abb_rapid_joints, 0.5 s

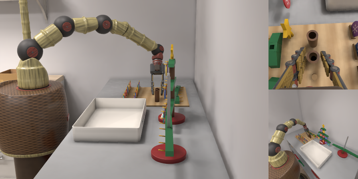R joints -25 58 21 42 -25 78 135, 734 197 898, -8 -50 -86, -98 17 -1, 40. Torso joints 273. Base. Camera 472 -1615 1410, 6 96 -26, 100 -7 -3
MoveAbsJ [-24.7,58.2,21.0,42.2,-25.3,77.7,134.6], vmax, fine, tool0;
g_MoveTo 39.5;
Set_torso [273.2];
Set_base [0.0,0.0,0.0];

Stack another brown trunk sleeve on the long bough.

MoveAbsJ [-24.6,58.6,21.4,42.2,-25.5,76.8,134.8], vmax, fine, tool0;
g_MoveTo 20.5;
Set_base [0.2,0.1,0.0];
